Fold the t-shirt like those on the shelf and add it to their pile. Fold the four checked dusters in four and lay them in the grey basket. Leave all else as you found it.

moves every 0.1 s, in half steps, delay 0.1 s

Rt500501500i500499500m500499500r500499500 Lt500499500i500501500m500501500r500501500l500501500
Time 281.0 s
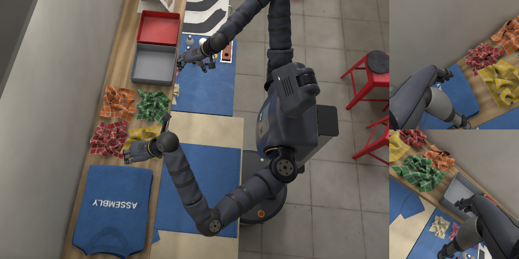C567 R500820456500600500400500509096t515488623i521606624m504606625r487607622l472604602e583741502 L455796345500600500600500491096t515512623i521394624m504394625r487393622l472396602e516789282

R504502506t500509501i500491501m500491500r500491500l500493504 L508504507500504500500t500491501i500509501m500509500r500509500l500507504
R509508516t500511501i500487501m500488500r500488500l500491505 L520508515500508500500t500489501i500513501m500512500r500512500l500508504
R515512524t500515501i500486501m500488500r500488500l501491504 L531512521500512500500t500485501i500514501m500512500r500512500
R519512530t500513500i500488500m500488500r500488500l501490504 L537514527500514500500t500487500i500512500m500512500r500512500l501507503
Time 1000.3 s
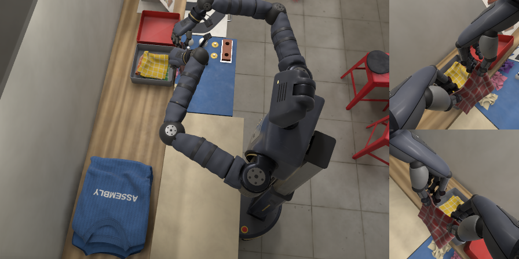C567 R489806478500598478404494472000t518541624i521557626m504555626r488561621l472552609e589778500 L487807457503598522588507453000t517459625i521443627m504447626r488453622l472451609e483776359

Rt500519492i499485495m501493497
hold
Li499517493
Rt499520491i499485494
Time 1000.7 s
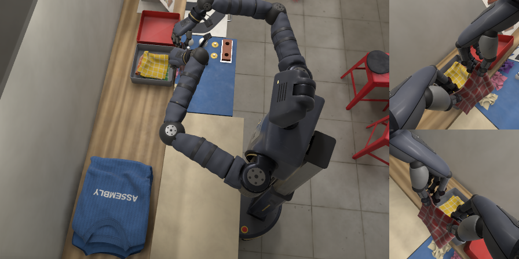C567 R489806478500598478404494472000t518541624i521557627m504554626r488559620l472551609e589778500 L487807457503598522588507453000t517459625i520444627m505447627r488453622l472451609e483776359

Lt501477490
hold
hold
hold
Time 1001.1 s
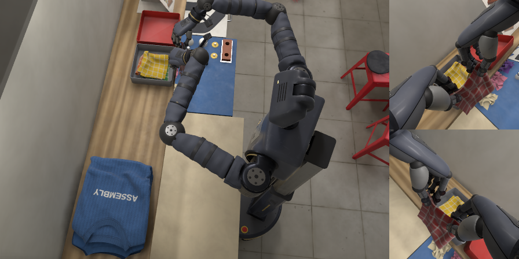C567 R489806477500598478404494472000t518541624i521557626m504554626r488559620l472551609e589778500 L487807458503598522588507453000t517459625i519443627m505447627r488453622l472451609e483776359

hold
hold
hold
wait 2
R491502501 L490502499
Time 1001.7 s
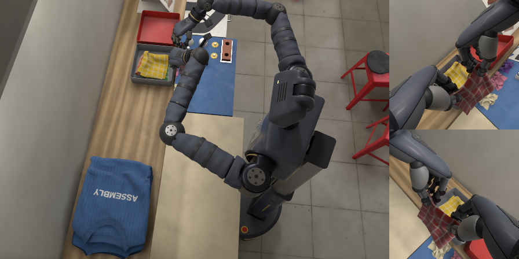C567 R489806477500598478404494472000t518541624i521557626m504554626r488559620l472551609e589778500 L487807458503598522588507453000t517459625i519443627m505447627r488453622l472451609e483776359

R482504502 L481504500
R474504502 L472506501
R470506502 L468506500
R467506504 L466506501
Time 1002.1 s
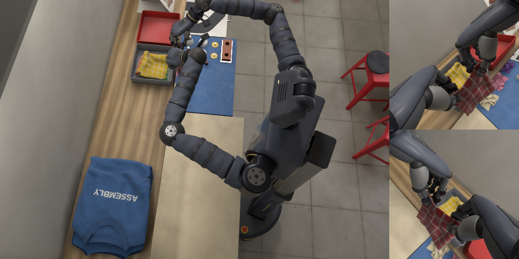C567 R486807478500598478404494472000t518541624i521557626m504554626r488559620l472551609e586778499 L484807458503598522588507453000t517459625i519443627m505447627r488453622l472451609e482777359

R467506504t499518493i499486495m500494497 L466506501
R467506504t499520491i499485494m500493497 L466508501
R469506504 L466508501
R469508504 L468508502
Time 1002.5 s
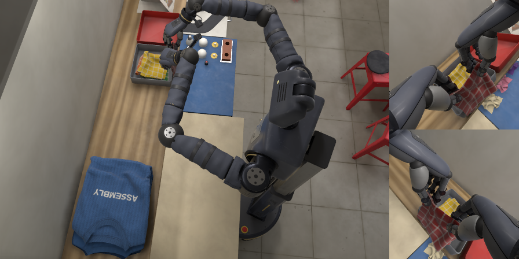C567 R479809478500598478404494472000t518541624i521557626m504554626r488559620l472551609e579779498 L477809459504598522588507453000t517459625i519443627m505447627r488453622l472451609e482778358

R472508503 L468508502500498500500
R473510504 L470510500
R475510504e480494491 L474510502
R476510502e478496490 L474512502500500500500
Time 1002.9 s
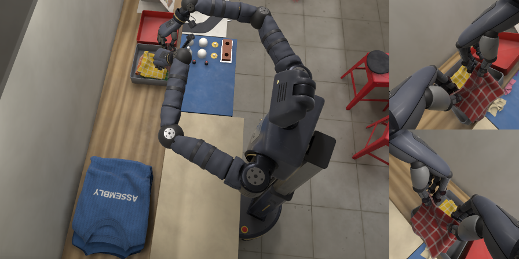C567 R472811479500598478404494472000t518541624i520557626m504554626r488559620l472551609e572779495 L470811459504598522588507454000t517459625i519443627m505447627r488453622l472451609e481780357

R476510502 L475514500498500499500
R476516502503500499500 L475516500499500497500
R475514504t499518493i500486495m501494497 L476514502
R478514503501500498500t500520491i500485494 L477514500499500497500
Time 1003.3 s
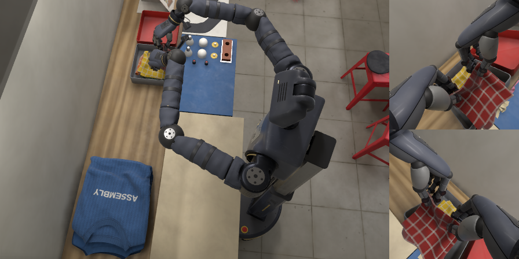C567 R467813480500598479404494472000t518541624i520557626m504554626r488559620l472551609e567779493 L465814460505598521588506454000t517459625i519443627m505447627r488453622l472451609e482781358

R480512502501500498500 L478514501
R482514502501502496500l500499500 L480514502
R482514502t498514495i498489496m500495498r500501501 L483514501498500499500
R483514501501500498500t497508497i498492497m500496498 L483514501499500497500t501480492i501516494
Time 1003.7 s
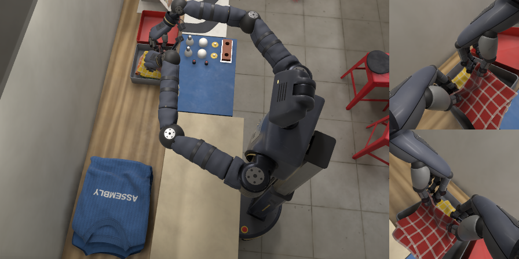C567 R462817481502598479404496472000t519541624i522557626m504555626r488559620l472551609e561780490 L460817460506598520588504453000t517459625i519443627m505447627r488453622l472451609e482783358

R484512503 L483514501499500497500t501478490i501518493e501496503
R485512501503500499500 L483512501499500497500e502498501
R485512501503500497500t498509497 L485510501
R487512502 L487514500499500497500
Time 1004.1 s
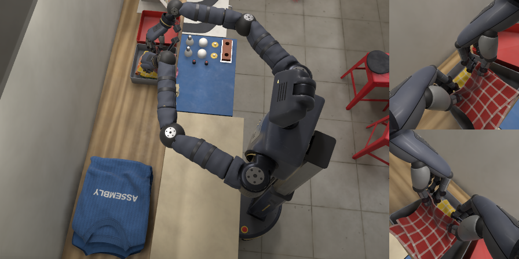C567 R459820481504598480404498472000t518541624i521557626m504554626r488560621l472550609e557781487 L456820461508598519588502453000t518459625i523444627m505447627r488453622l472451609e483783359

R487510502501500498500 L487512500499500497500t498484494i496513495m499508496e502492507
R487512500501500498500 L487512500499500497500t498486495i496512496m499507497e502492507
R489512501501500496500 L487510500499500497500t498484494i497513495m500508496e502494505
R491512501t498510496i500491497r500499500 L489512501t500481493i499515495
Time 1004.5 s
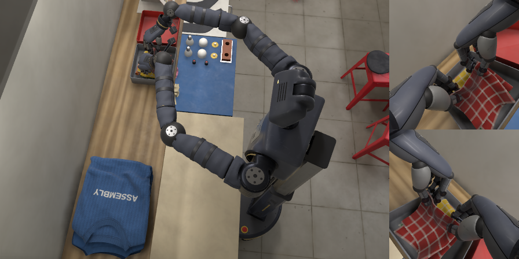C567 R456822481506598480404500472000t518541624i521557626m504554626r488560621l472550609e552782484 L454823461510598518588500453000t517459625i521444627m503447627r488453622l472451609e483783360

R491510501501500498500 L489510501498500499500t500479492i499516494m501508496
R491512501501500498500t498509497 L492514499499500497500t500477490i498517493
R493512502 L494512500t499483493i498514495m501507496
R494512500501500498500 L494512500t499485495i499513496m501507497
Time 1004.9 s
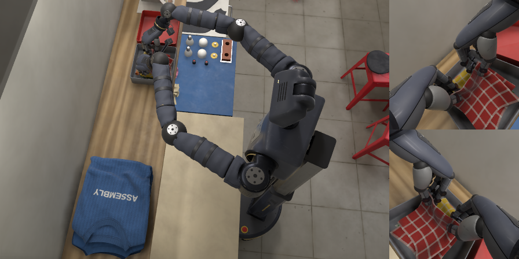C567 R454825481508598481404502472000t518541624i522557626m504554626r488559621l472550609e549782481 L451825461512598517588498453000t518459625i522444627m503447627r488453622l472451609e484783362

R496510501t498511496i499490497r500499500 L494510498498500499500t499483493i499514495m501507496
R496508501t498509497i499492497 L496510499t500481492i498515494m500508496
R497506501 L498508499t499482493i498514495
R499504502503500499500t498511496i499491497 Lt500480492i499515494
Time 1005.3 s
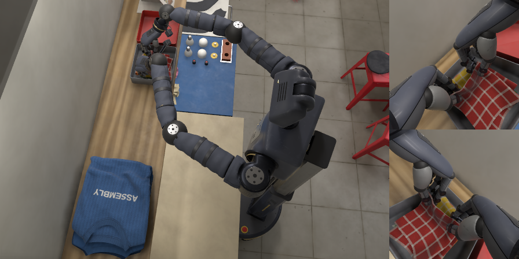C567 R452828482509598481404503472000t518541624i521557626m504554626r488559621l472550609e546783479 L450828462512598517588497453000t517460625i521444627m504448627r488453622l472451609e485785363

Rt498513495i499489496m500495498r500499500 Lt500479491i499516494
R500498500500500500500t499515494i499488496 Lt500476490i498518493m501509495
Rt499517493i499487495m500494497r500498499
Rt499519492i499486495
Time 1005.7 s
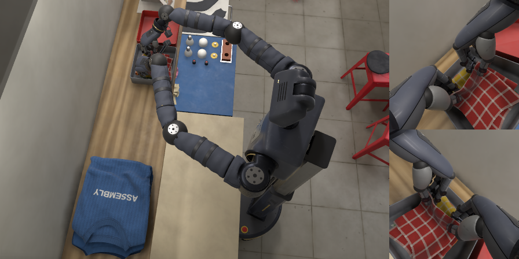C567 R452828482509598481404504472000t518541624i521557626m504554626r488558621l472550609e546783478 L450828462512598517588497453000t517459625i520444627m503448627r488453622l472451609e485785363

Rt499520491i499485494m501493496 Li501518493m502509496
hold
R497500503 L496500499
R493500502m500493497 L492500499499500497500
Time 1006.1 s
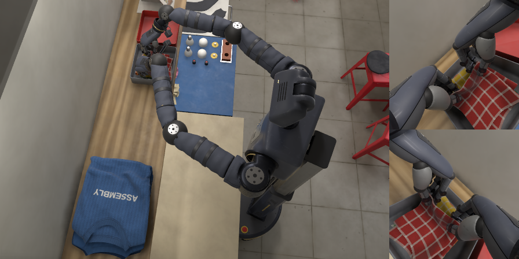C567 R452828482509598481404504472000t518541624i521557626m504554625r488556620l472550609e546783478 L450828462512598517588497453000t517459625i521444627m504448627r488453622l472451609e485785363

R489500502501500498500 L489502501t500477490
R488500504 L487502502
R489500502501500498500 L489500502
R493500502t499519492m501494497l500501500 L491500501499500497500m501509495r500499500
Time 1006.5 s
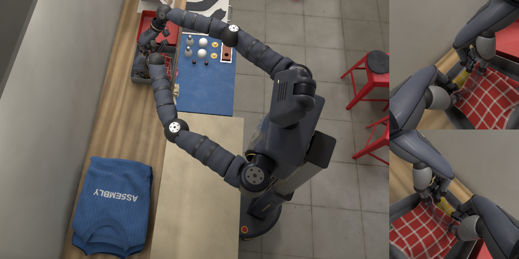C567 R450829482510598481404505472000t518541624i521557626m503554626r488556620l472550609e542783474 L448829462513598516588496453000t518459625i521444627m504448627r488453622l472451609e486785365

Rt498510495i499493497m501501498r499505501l498507501 Lt499488494i499509496m500501497r499492501l498494501
Rt497491500i500508499m500513500r499511501l498517502 Lt498508499i500492499m500488499r499479502l497482502
Rt497477500i500518499m500519499r500517501l499525500 Lt497522500i500482499m500482499r499470501l498473500
Rt497474501i500520499r500512500l501519499 Lt497525500i500481499m501478499r500479499l501479499
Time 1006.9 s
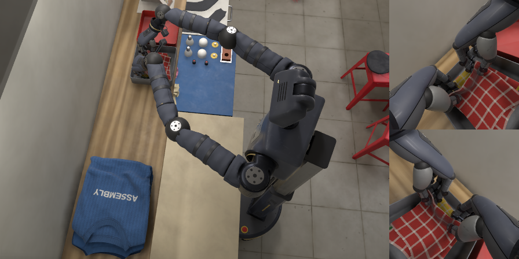C567 R449829483511598481404505472006t517539623i521560625m504561625r487563621l470561611e539782471 L447829462515598516588494453005t517461623i521441626m504442626r487440623l470441611e487785366

Rt499481501i500514500m500512500r500511500 Li500485499r501490498
Rt500493500i500505500l502506499 Lt500508500i500494499m500492500r501497498l502494499
Lt500502500m500498500
Ri500499500r500501500 Lr500498500
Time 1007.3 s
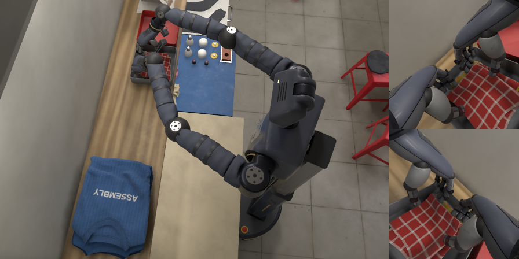C567 R449829483511598482404505472045t515517624i521577625m504576625r487577621l472577609e539782471 L447829462514598516588494453045t515483624i521423625m504423625r487424621l472423609e487785366

R500500500 Lt500499500
hold
L500498500501500503500
R498498499499500504500 L500498500502500505500
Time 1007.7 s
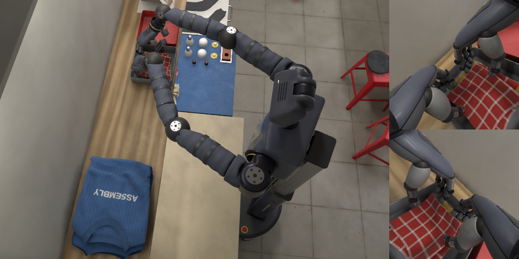C567 R449829483511598481404505472044t515517624i521576625m504576625r487577621l473578609e539782471 L447829462514598516588495453045t515483624i521423625m504423625r487423622l472422609e487785366

R498498499497500508500 L498500499504500506500
R497500501499500510500 L496500499504500508500
R497498501498500512500 L496498499505498510500
R497498501495500513500 L498496499506500513500
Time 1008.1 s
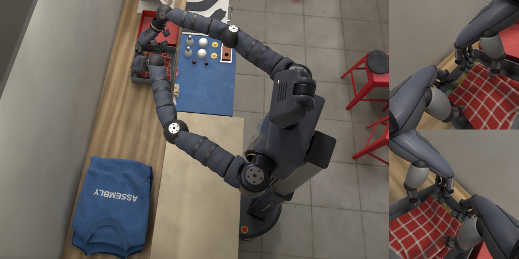C567 R448828483505598481404499472044t515517624i521576625m504576625r487577621l473578609e541784474 L446829462509598519588501453045t515483624i521423625m504423625r487423622l472422609e486785364

R496498501495500515500 L496498499507500515500
R494498500494500517500 L494498498507500515500
R496498501494500517500 L494498498509500516500e487496481
R496498501494500517500 L494498500509500516500
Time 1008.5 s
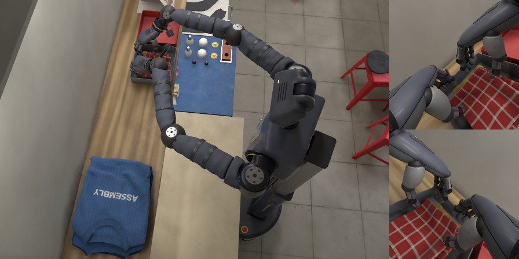C567 R447828483493597477405487472044t515517624i521576625m504576625r487577621l473578609e546787479 L444828462498597524588514454045t515483624i521423625m504423625r487423622l472422609e483786360

R496498501494500517500 L496498501507500515500
R495496502494500517500 L496498499508500513500
R497500501495500515500e517512512 L496498499507500515500
R496498501496500518500 L494500498507500515500
